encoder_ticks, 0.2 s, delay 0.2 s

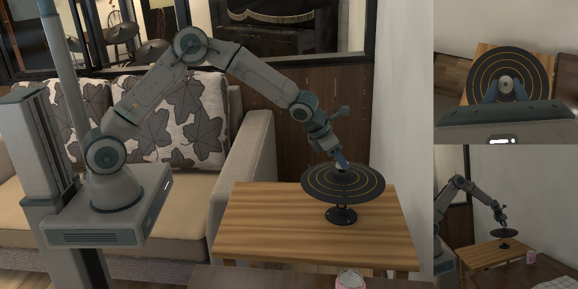R joints -30 46 -28 88 -133 -25 -35, 731 140 942, 48 10 -87, 20 -98 0, 34. Torso joints 536. Base. Camera 571 -911 1519, -18 89 -42, 98 14 -12
1709,2573,1734,3051,532,1764,1645,34,536,0,0,2048

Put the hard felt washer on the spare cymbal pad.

1717,2586,1749,3054,544,1782,1632,32,536,0,0,2048
